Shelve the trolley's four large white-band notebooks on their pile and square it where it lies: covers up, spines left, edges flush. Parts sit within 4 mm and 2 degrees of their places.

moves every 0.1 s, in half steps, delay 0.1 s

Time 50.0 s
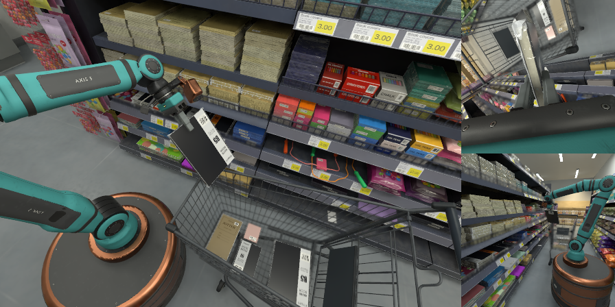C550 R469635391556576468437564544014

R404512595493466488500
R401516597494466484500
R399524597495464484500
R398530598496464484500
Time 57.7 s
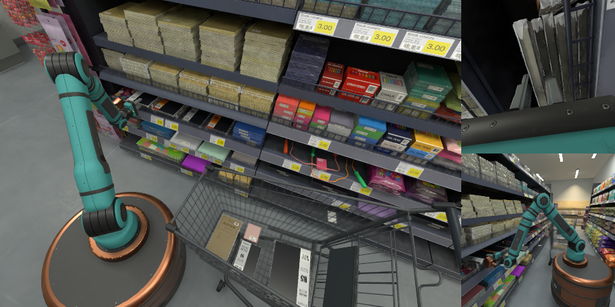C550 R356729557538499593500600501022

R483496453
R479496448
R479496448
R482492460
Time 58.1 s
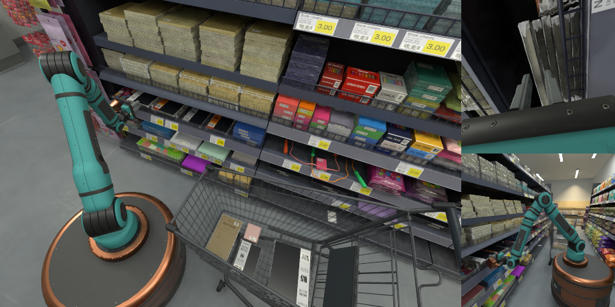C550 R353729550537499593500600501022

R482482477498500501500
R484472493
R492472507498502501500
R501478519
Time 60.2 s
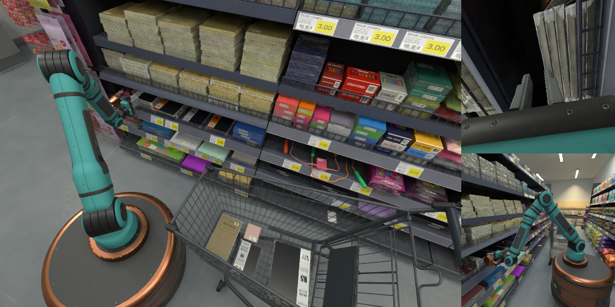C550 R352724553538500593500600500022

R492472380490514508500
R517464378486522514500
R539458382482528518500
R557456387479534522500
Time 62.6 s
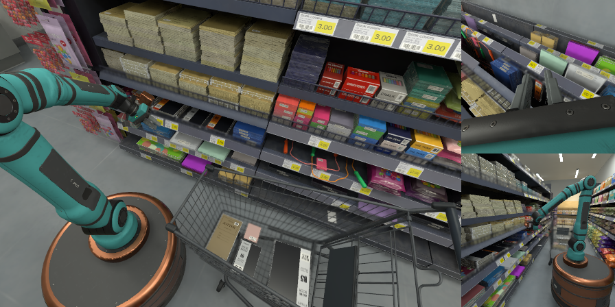C550 R420687447562578506421562504022

R603464405500534520500
R602466404501534520500
R601466405502534520500
R602468404502534518500
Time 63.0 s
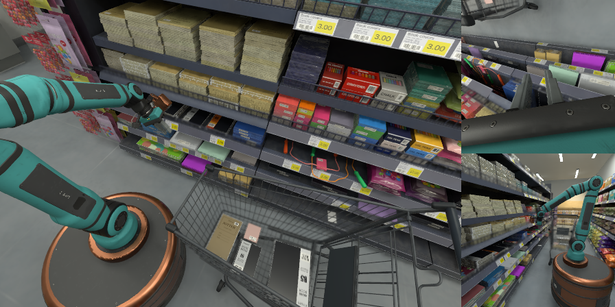C550 R437682432551586495416551520022

R603472405503534518500
R603476405503534516500
R604480405506536515500
R604482405507536515500
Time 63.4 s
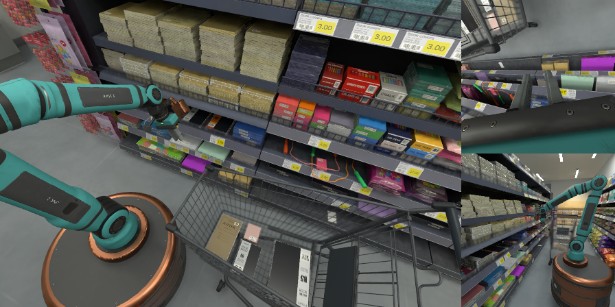C550 R451678418541591489416542535022

R604484405506536512500
R604488404507536512500
R604492403508536512500
R605496403508536511500
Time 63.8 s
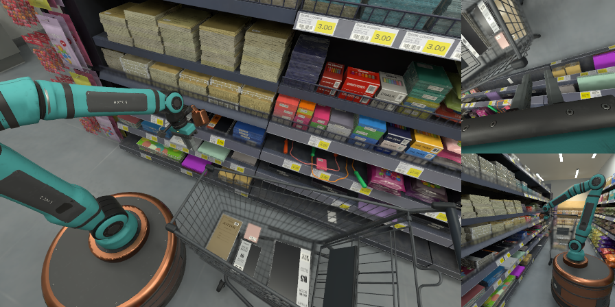C550 R468676403530594485422533553022

R605500404507536509500
R606504405508536509500
R605506404508538506500
R606510404509538505500
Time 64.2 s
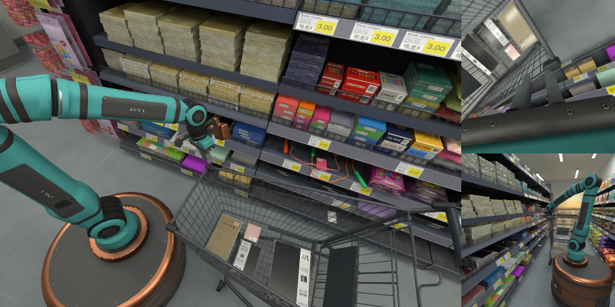C550 R488676385519597486434523572022

R605512403509538505500
R606514404511538506500
R605514404511538505500
R606514407510538506500
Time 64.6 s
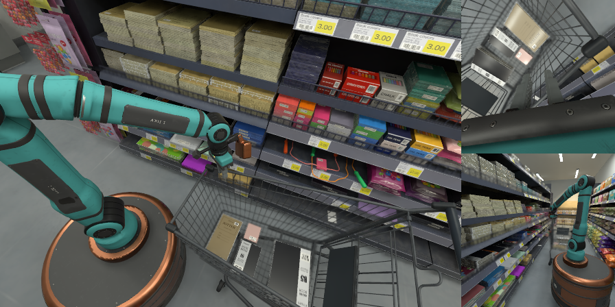C550 R503678372513598488449517584022

R607518406509536505500
R608522410508536506500
R609530414509536504500
R609536418507536504500
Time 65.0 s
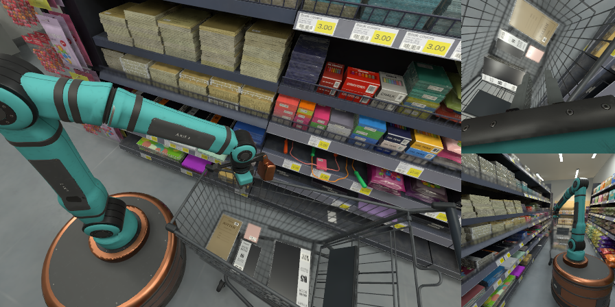C550 R523682355506600493470509595022

R610544425507536504500
R612552431505534503500
R610560438506532501500
R610568445506530501500
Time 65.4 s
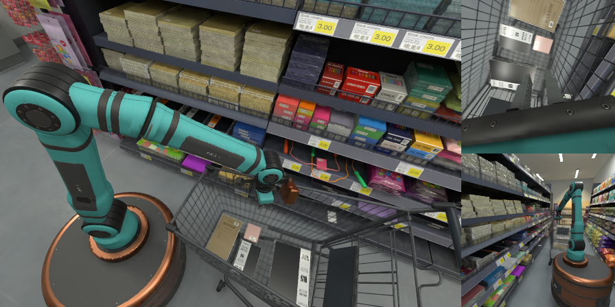C550 R541690343502600496489504599022

R608574453506528500500
R608582460504528500500
R604586468502526500500
R601592476502524500500
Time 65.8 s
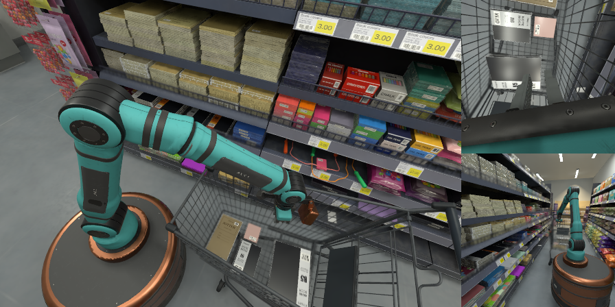C550 R559703336500600499506501600022

R599596482502522500500
R595600487500520500500
R592602491500518498500
R584596494500516498500
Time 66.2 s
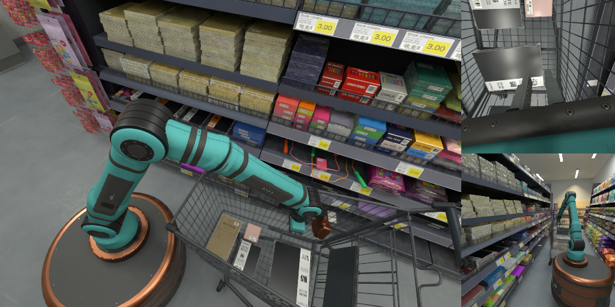C550 R576719333499600500519500598022

R575584495500514498500
R561566497500512498500
R545550497500510498500
R526530497
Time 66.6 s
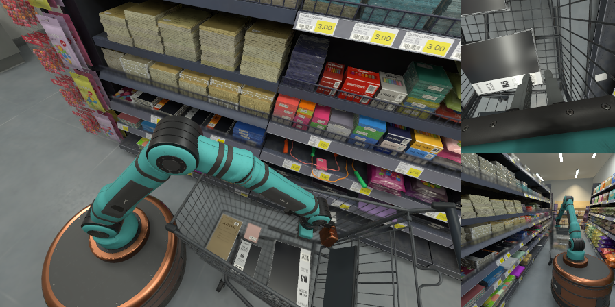C550 R587733332499600500526500597022

R512514499
R504500499
hold
hold
hold
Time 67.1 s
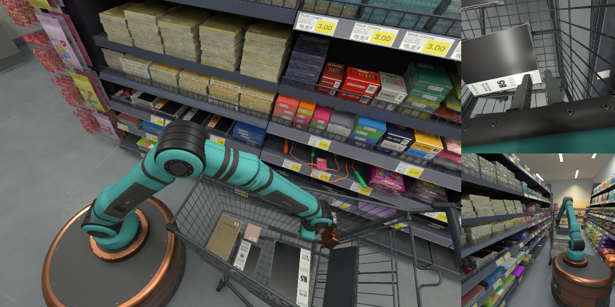C550 R591737332500600500528500596022

hold
R496498501
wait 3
R499512502
R499528504
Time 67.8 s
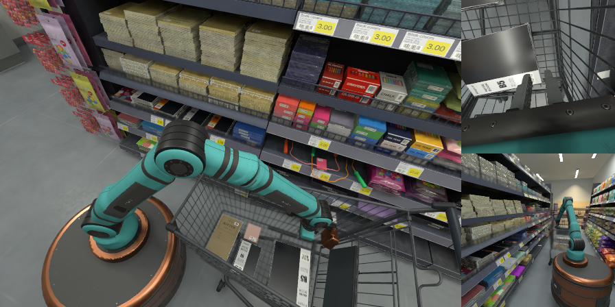C550 R591737332500600500528500596022

R500552508
R500568513
R501584516
R499596519
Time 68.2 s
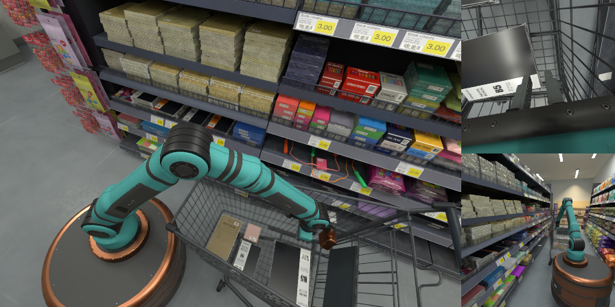C550 R591743333500600500528500596022

R501598516
R500590513
R498572507
R496556501
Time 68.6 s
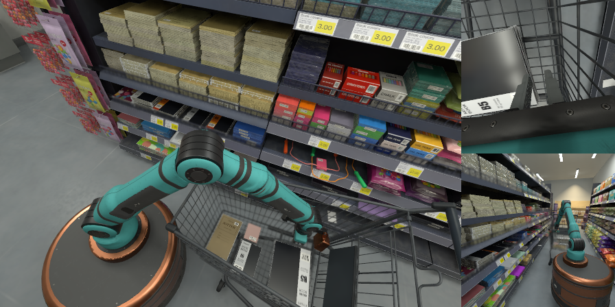C550 R591760336500600500528500596022

R495534491
R493520483
hold
R497500490
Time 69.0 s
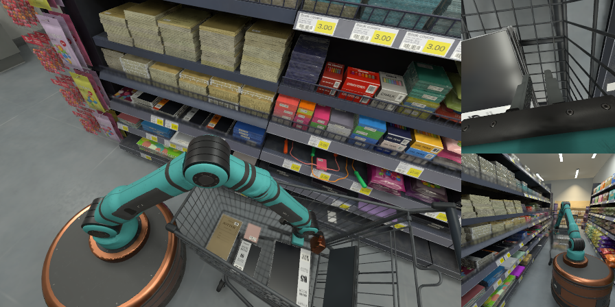C550 R591768335500600500528500596021

R498490494
R498480494
R496464493
R496452493
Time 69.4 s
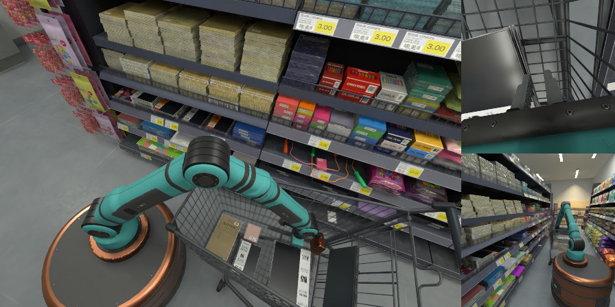C550 R591768335500600500528500596021

R495444491
R495438489
R493428483
R492420479
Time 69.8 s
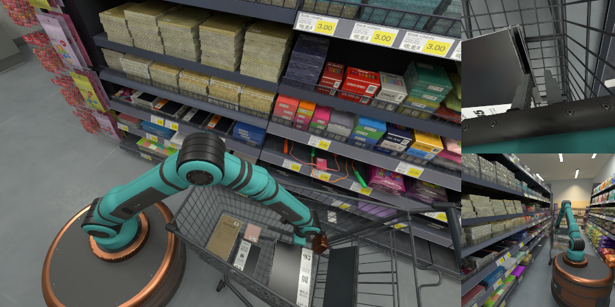C550 R590761334500600501528499596021

R490412472494502502500
R487406464490502503500
R485404456487500506500
R483406449485500507500
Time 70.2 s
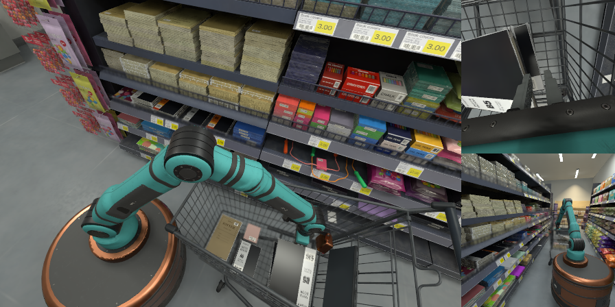C550 R589747331500600499529501596021

R480410441483500505500
R479416435481500506500
R479428435477500507500
R480440439471500509500
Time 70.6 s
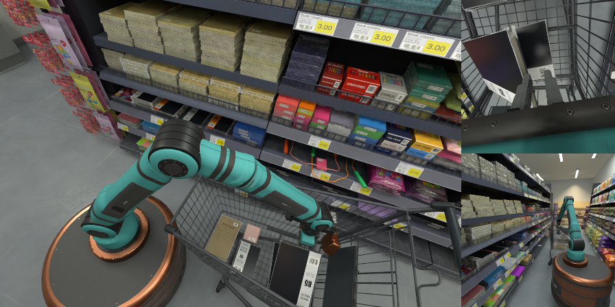C550 R587732322498600491528510595021

R481454443467500510500
R482460445465500510500
R482466445465500510500
R480470446465500510500
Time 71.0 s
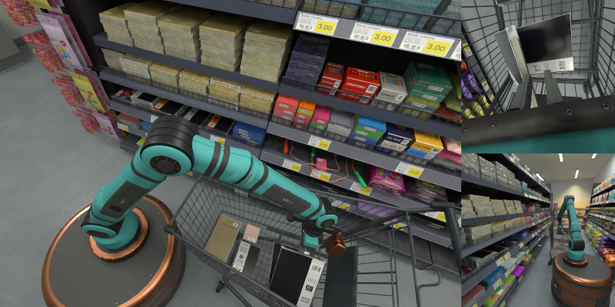C550 R584724313493596474527526592022

R480472446465500510500
R479476444464500511500
R481478443465500510500
R481480443465500510500
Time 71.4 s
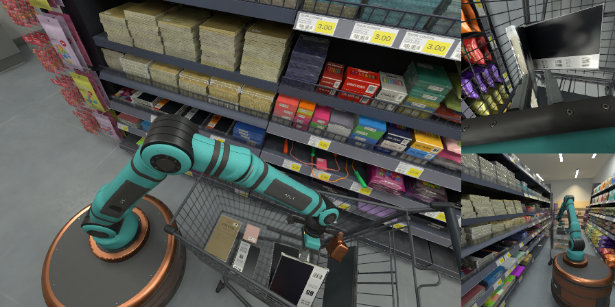C550 R582719304488589456525545585022

R481482443467502510500
R482484445469502509500
R483488451473500508500
R485490458479500506500
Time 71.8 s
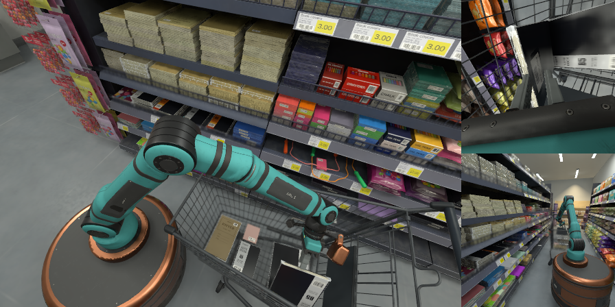C550 R579715296482579441523562575022

R488486466
R490482472494500502500
R492482479
hold
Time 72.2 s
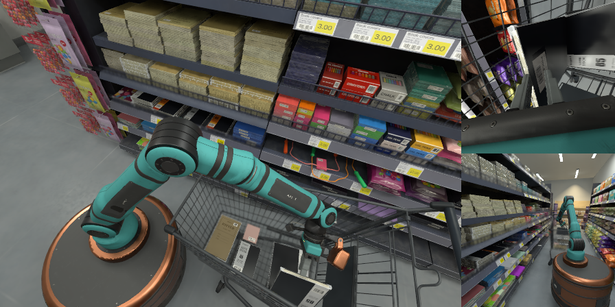C550 R577713290480572434521569569022

R497492497504500499500
R499496496510500497500
R499500496517500495500
R499502496522500491500
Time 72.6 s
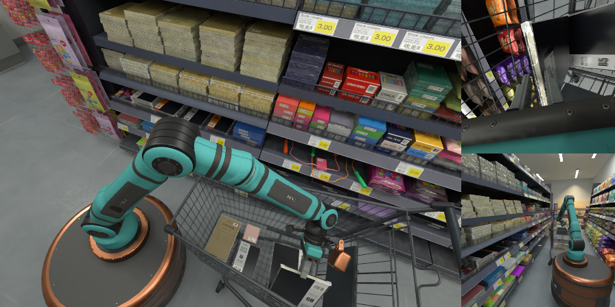C550 R577712289480574435521568570022

R497504497528500490500
R496506495532500489500
R496510495534500490500
R496512493534500490500
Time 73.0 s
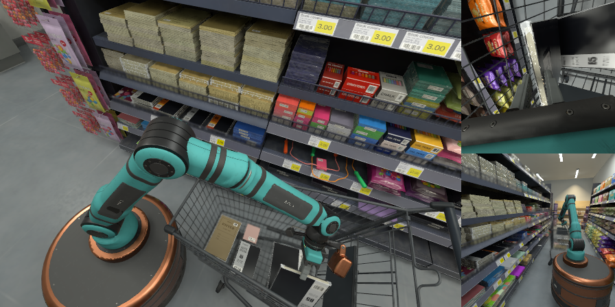C550 R577713288483582445524558578022

R496518493533500490500
R497522490530500489500
R497524490524500491500
R495522491521500494500
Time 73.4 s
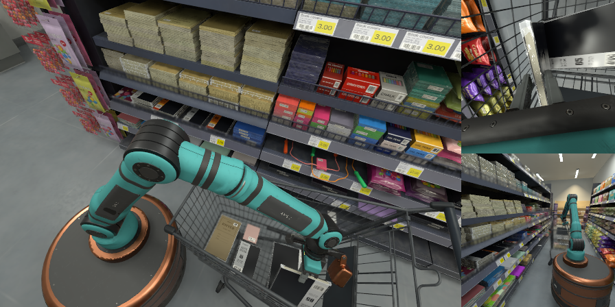C550 R576716287489592463526538589022

R496514495
R497506497
hold
hold
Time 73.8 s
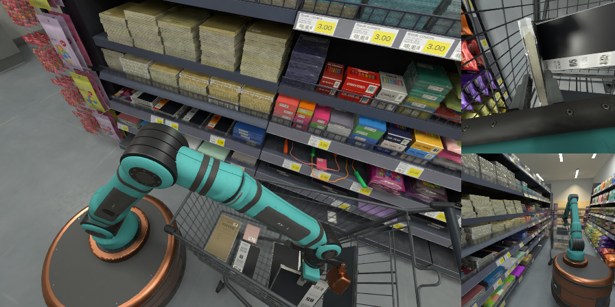C550 R576720286491596472527529592022

hold
R498498499499500498478
hold
hold
hold
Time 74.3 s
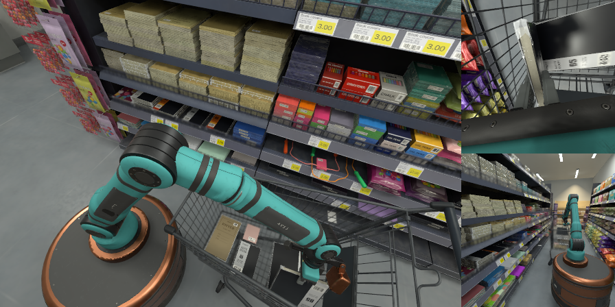C550 R576720286492596472528529592014

R500488500
R500470500
R499444503
R495416506500498500500
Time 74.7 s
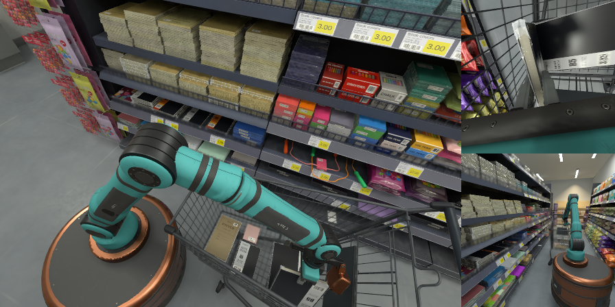C550 R576720286492596472528529592014

R489394514500496500500
R479380521498492501500
R465378529498488499500
R448380539496484499500
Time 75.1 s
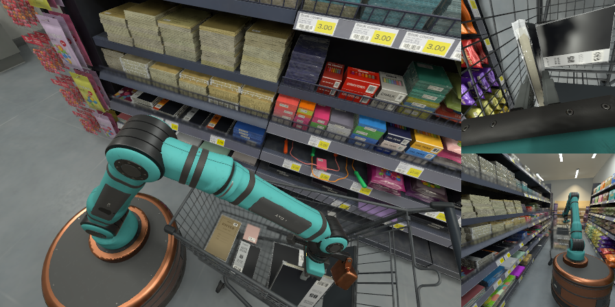C550 R575704288492596472526529592014

R434388550496480499500
R425394556496478499500
R417400562498476498500
R412404566498474500500
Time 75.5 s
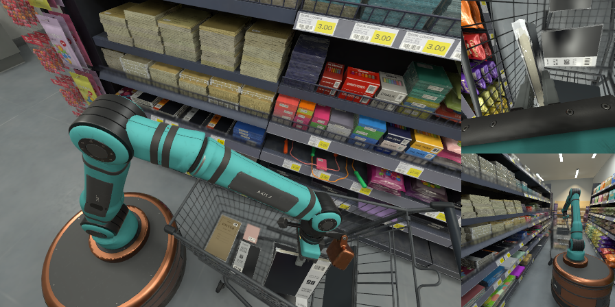C550 R565686295495595470516531594014

R410408569496472501500
R410412571494472499500
R410416575494472498500
R409420577494470498500
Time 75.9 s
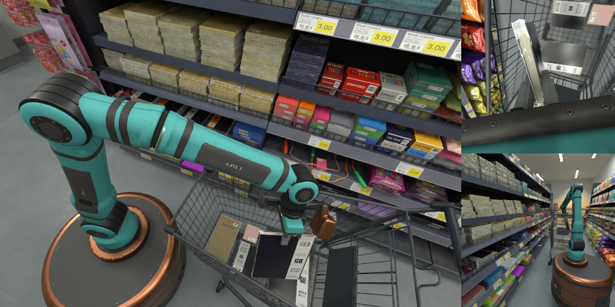C550 R551671307500595468501532595014

R408424580494470498500
R408428582492470495500
R406432584493470495500
R406436587491470495500
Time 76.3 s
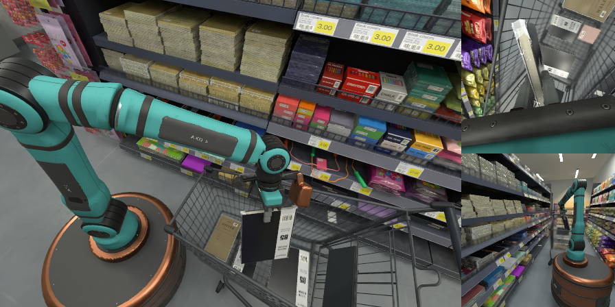C550 R538660318506594465487535593014

R405440589491470494500
R406444591491470494500
R407450594491468493500
R408454596490468492500
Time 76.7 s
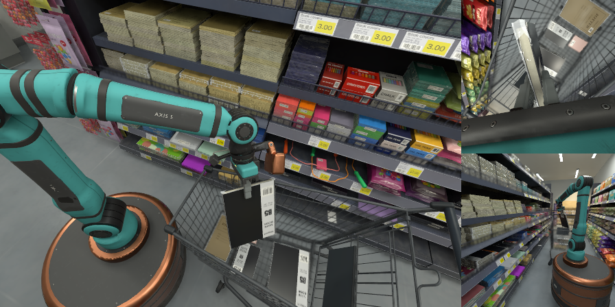C550 R520649335517591462470541586014

R406458597488468491500
R406462599489468491500
R407466602489468490500
R409468603490468490500
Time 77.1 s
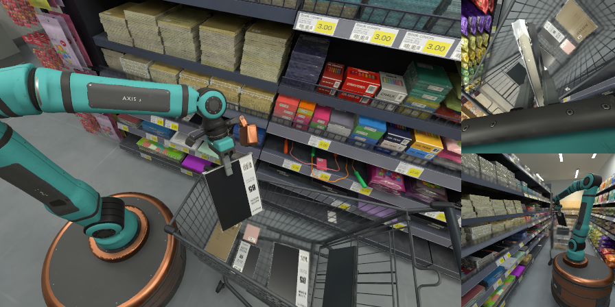C550 R505642351528588461457548576014

R407470603489468491500
R407470604489468491500
R406474605490468490500
R407478605490468490500
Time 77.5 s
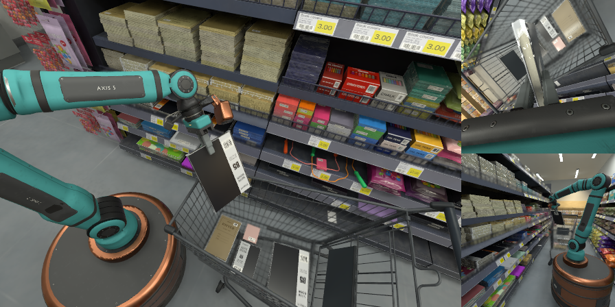C550 R492638366538584461448554565014

R408482603491468489500
R407488602491466489500
R407494600492466488500
R405500598494466487500
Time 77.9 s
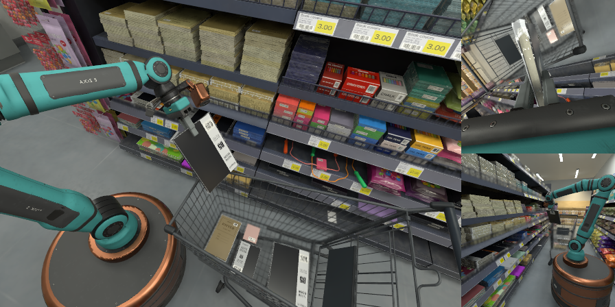C550 R476635384550579464440561551014

R404506598493466485500
R402512597494466485500
R402516598495464484500
R400522597496464486500
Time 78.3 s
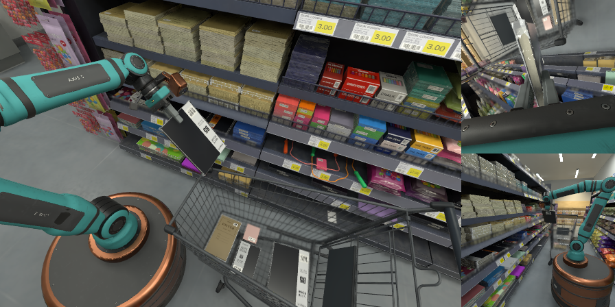C550 R458636402564572473436569534014

R398528598497464486500
R397536596497464484500
R397542594497462484500
R397546590498462484500
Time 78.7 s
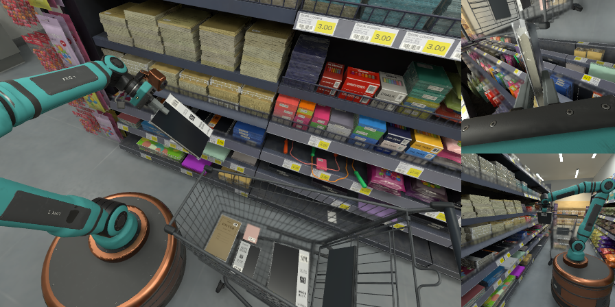C550 R442640418574566487436575519014

R396552587499462484500
R397556586502464483500
R397560586502464483500
R396562584503464483500
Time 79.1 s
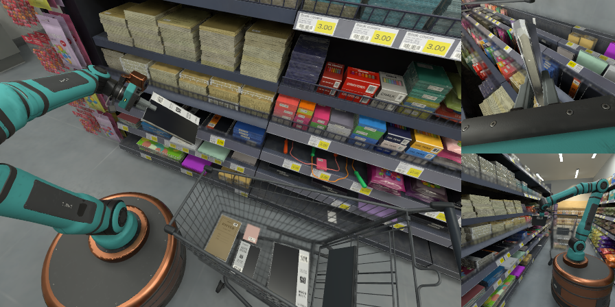C550 R425649433581559504441580505014

R397564584501462484500
R397564582501462482500
R397564582502462482500
R396566580505464482500
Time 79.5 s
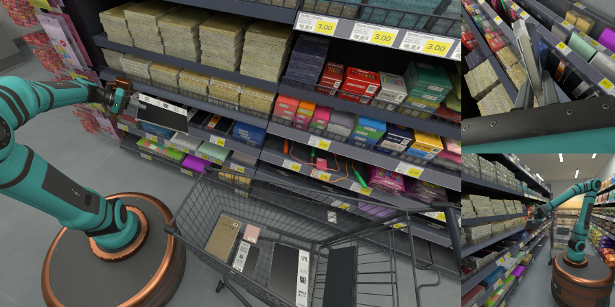C550 R408659447583551522449586494014

R395568578505464482500
R394570575505464482500
R393572573507464482500
R394574571509464481500
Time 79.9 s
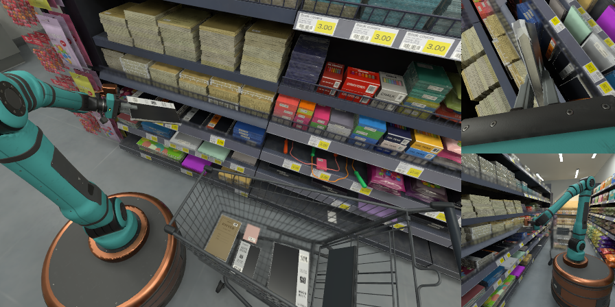C550 R391671460581542541460590486014

R394576567510464482500
R395578566510464483500
R395580561512464484500
R394584557514466482500
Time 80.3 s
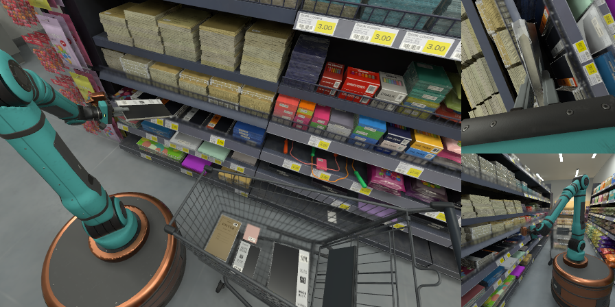C550 R373683472574532559472595483014

R395586556515466483500
R394588552515466483500
R395588550517466485500
R395590545518466483500
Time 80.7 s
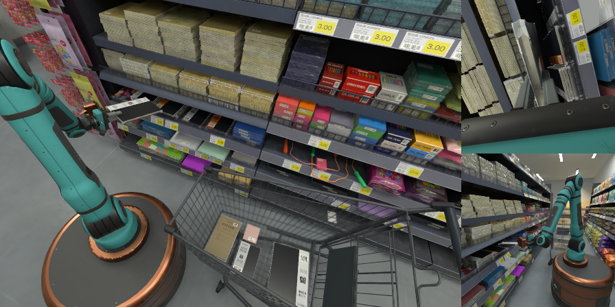C550 R356698482562521575484598486014

R399588544519466485500
R407584538518470486500
R420572532517474489500
R436558524514480491500
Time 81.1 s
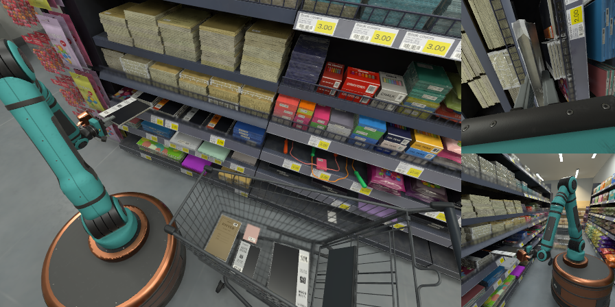C550 R339712489547508588495600493014

R453542517510484493500
hold
R488508503
hold
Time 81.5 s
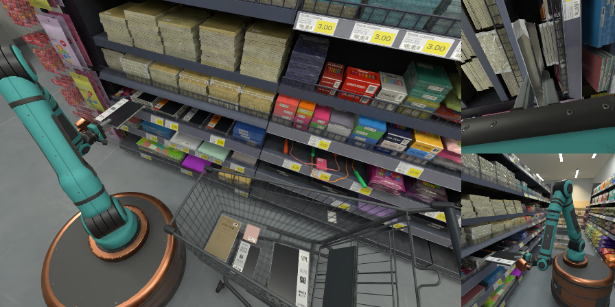C550 R330721493538502592499600498014

hold
R500496500506500498500
hold
hold
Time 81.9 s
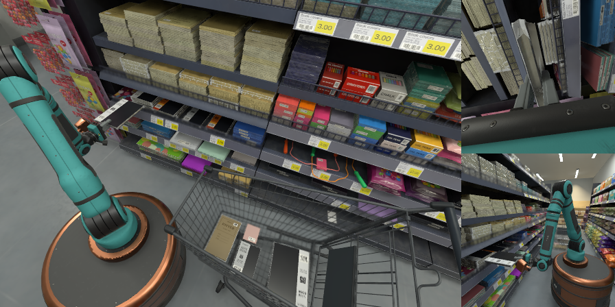C550 R329721493538502593500600498014

R499494498506500499500
hold
hold
R508496514
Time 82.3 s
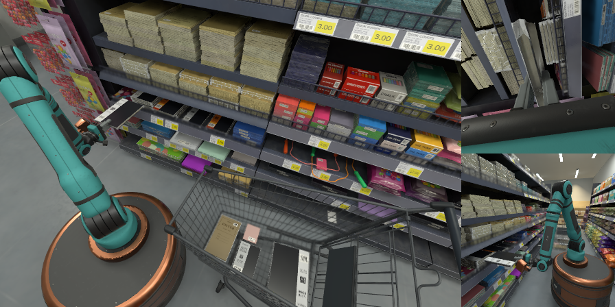C550 R329721493538500593500600500014

R515496531
R526496554
R533496571
R540496589
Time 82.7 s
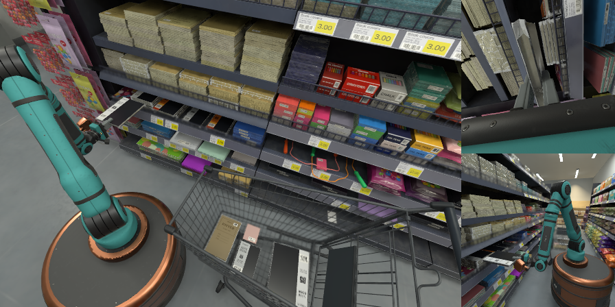C550 R331722497538500593500600500014

R545496605
R548496610
R549494612504498499500
R548496608
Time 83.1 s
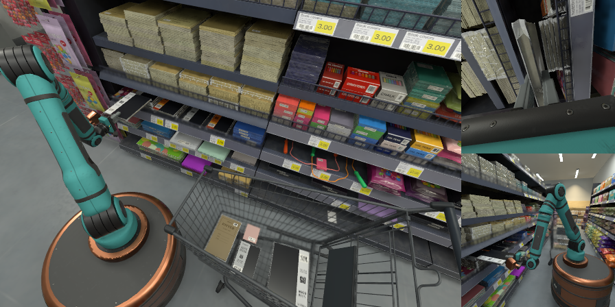C550 R338722514538500593500600500014

R545496605
R543496601
R543494601
R544496599
